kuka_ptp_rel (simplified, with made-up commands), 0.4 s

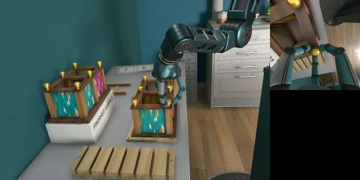R joints -101 16 89 -41 -104 -98, 75 394 155, 0 0 -100, -99 -14 0, 28, tips 0 -23 153, 19 11 152, -19 11 153. Torso joints 833. Base. Camera -560 735 525, 86 -30 -40, -37 -92 -11

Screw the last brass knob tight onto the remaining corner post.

PTP_REL {A1 0.59, A2 -4.92, A3 7.00, A4 4.46, A5 13.11, A6 -19.10}
GRIP(31.3)
SET_index({index_x 0.7, index_y 0.6, index_z 1.0})
SET_middle({middle_x -1.0, middle_y 0.6, middle_z -0.2})
